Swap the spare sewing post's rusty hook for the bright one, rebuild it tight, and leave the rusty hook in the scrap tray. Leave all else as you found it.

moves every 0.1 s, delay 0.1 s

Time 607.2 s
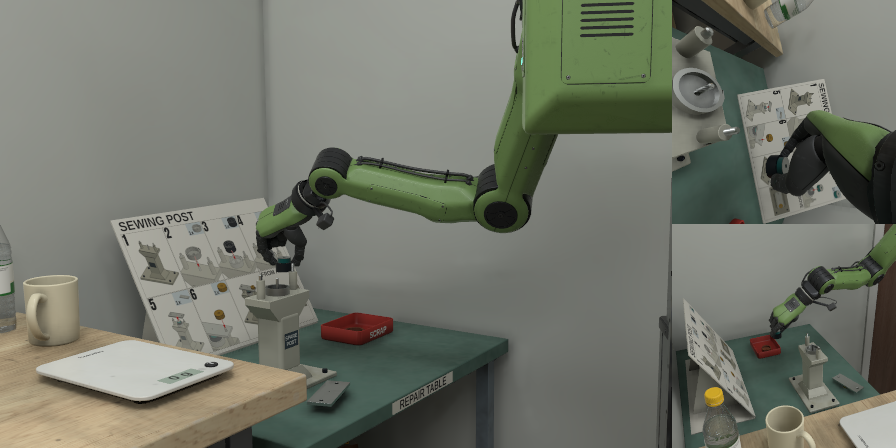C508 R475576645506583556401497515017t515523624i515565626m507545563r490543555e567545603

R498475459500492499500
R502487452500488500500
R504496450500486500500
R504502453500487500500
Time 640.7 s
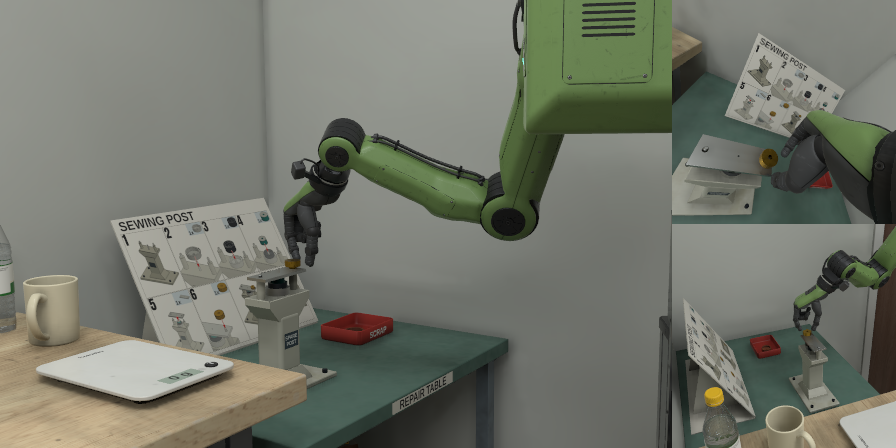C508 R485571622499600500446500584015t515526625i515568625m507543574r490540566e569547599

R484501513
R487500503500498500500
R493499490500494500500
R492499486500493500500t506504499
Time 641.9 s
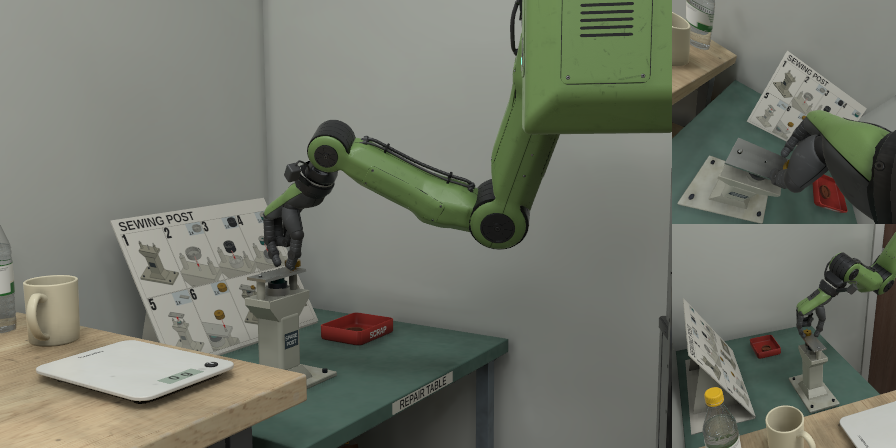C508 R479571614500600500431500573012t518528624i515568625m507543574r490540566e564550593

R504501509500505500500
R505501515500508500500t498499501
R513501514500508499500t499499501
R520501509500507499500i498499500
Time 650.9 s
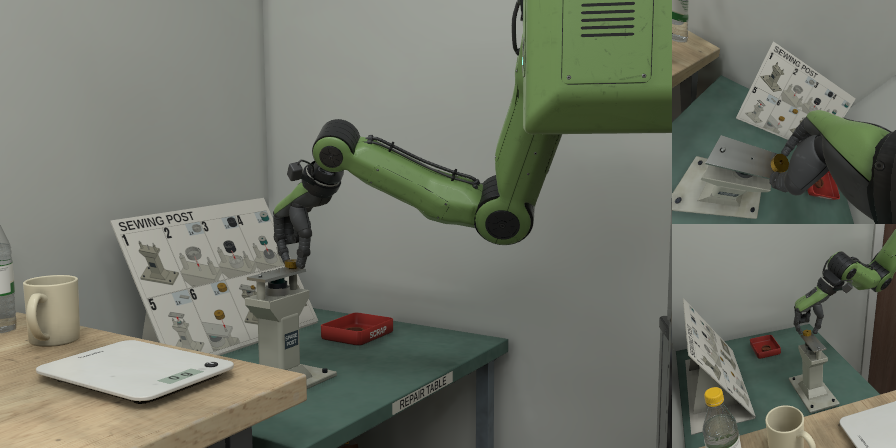C508 R481571619500600500439500579017t517525624i515570625m507544568r490542561e566549596

Rt498499500m499499505r500499504
Rr500499505
R500499500t499493500i500506500
R500495500t500485500i501514500m500500502
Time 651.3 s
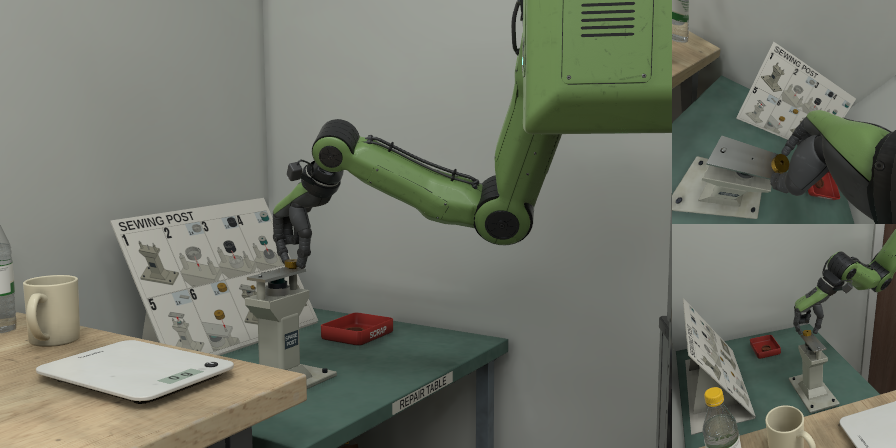C508 R481571619500600500439500579018t515524624i515570625m506543573r490541565e566549596

R500491500500501500500
R500487500500502500500
R500486500501500500500
R500487499504494499500
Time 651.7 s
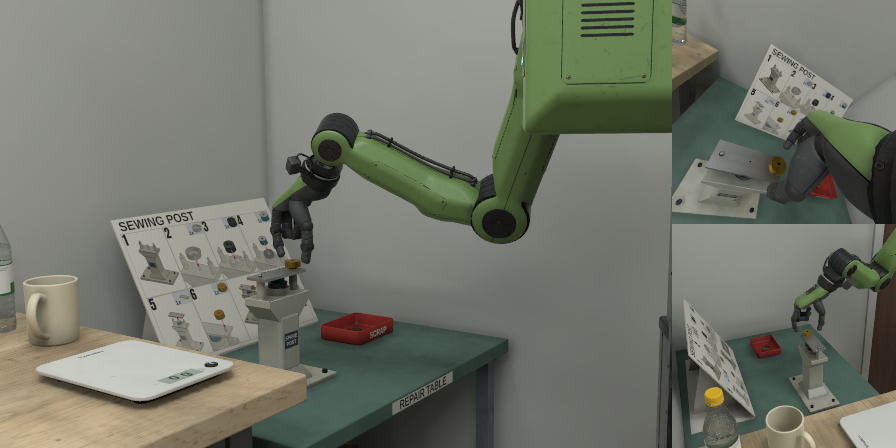C508 R481568619500600500440500580039t515510624i516584625m506543574r490541566e565548596

R500489499507489498500
R500491499508487499500
R501492498508487499500
R502491497508487500500
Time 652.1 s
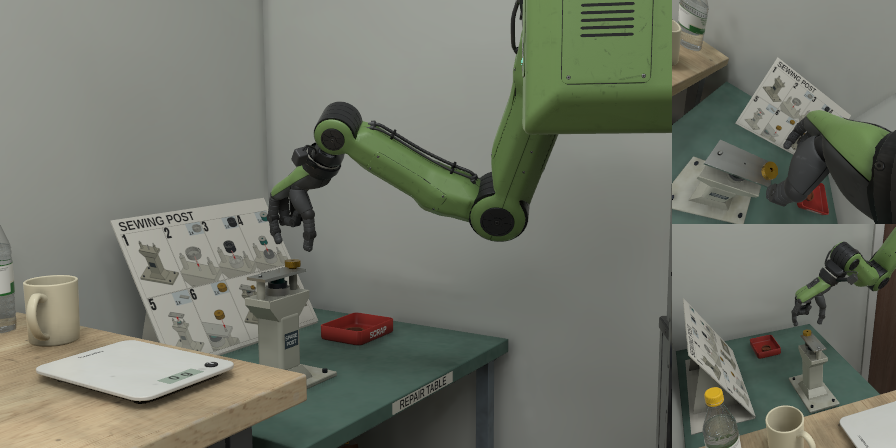C508 R481563619501600509429495571040t515509624i516584625m506543574r490541566e565547597

R502490496509487500500
R503491496509487500500
R504491496509487501500
R505491495509487502500
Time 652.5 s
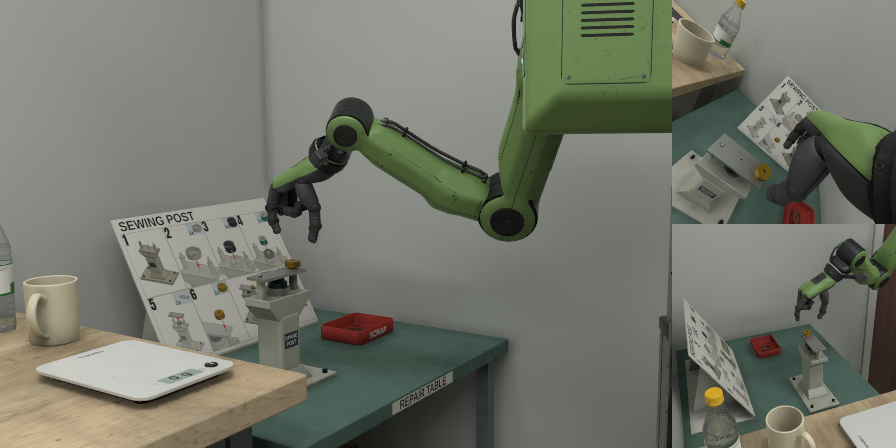C508 R482559618498598522417487554040t515509624i516584625m506543574r490541566e569548598

R506492494509488502500
R506492494509488502500
R507492494510488503500
R508492494510487504500
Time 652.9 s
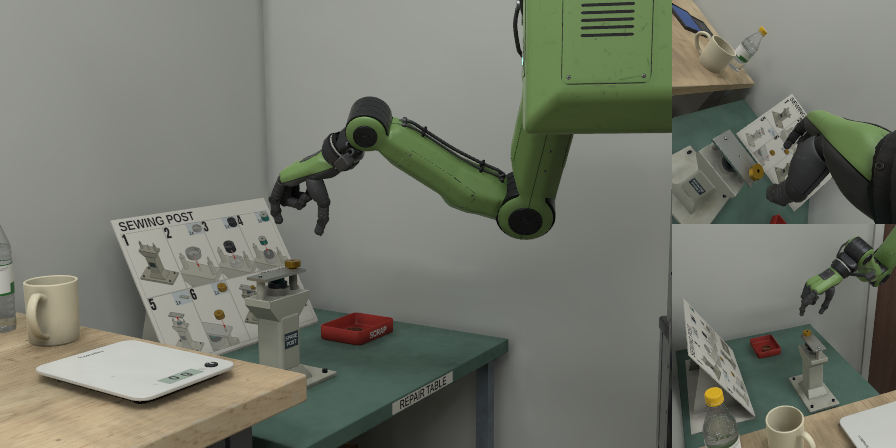C508 R484555616491594534409478535040t515509624i516584625m506543574r490541566e576547600

R508491494510487505500
R509489494509488505500
R508490494507490505500
R505495496503494503500
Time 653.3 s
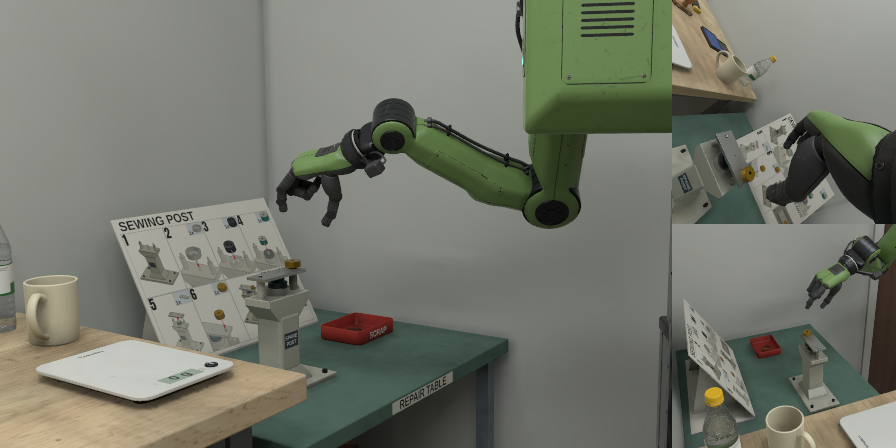C508 R487550614477586545406468513040t515509624i516584625m506543574r490541566e588543606

R502499498
hold
hold
hold
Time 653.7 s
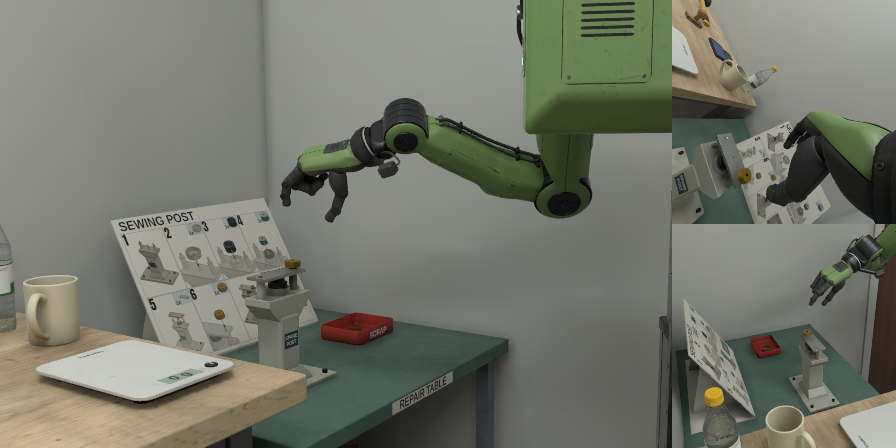C508 R488549613472584546407465507040t515509624i516584625m506543574r490541566e591540609

R500500500
hold
hold
hold
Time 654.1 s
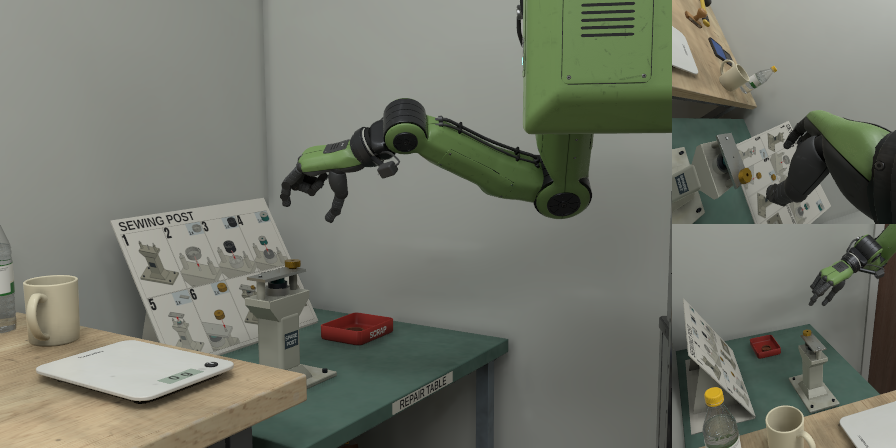C508 R488549613472585546406465508040t515509624i516584625m506543574r490541566e591540609

hold
hold
hold
hold
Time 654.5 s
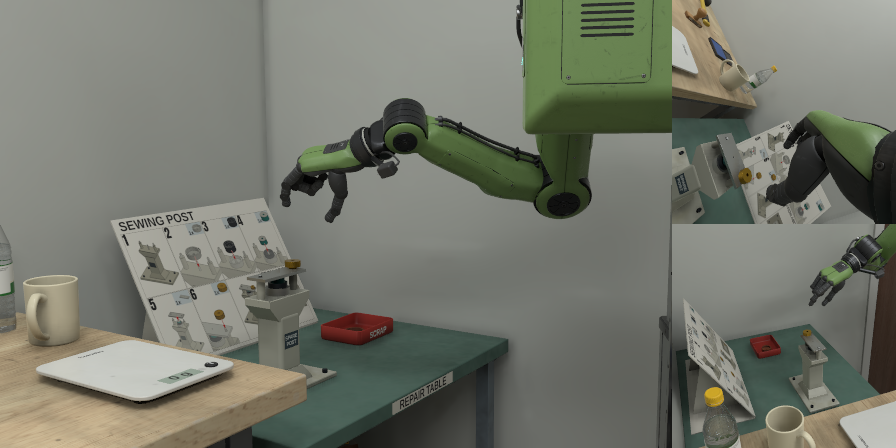C508 R488549613473585546406465508040t515509624i516584625m506543574r490541566e591540609

done
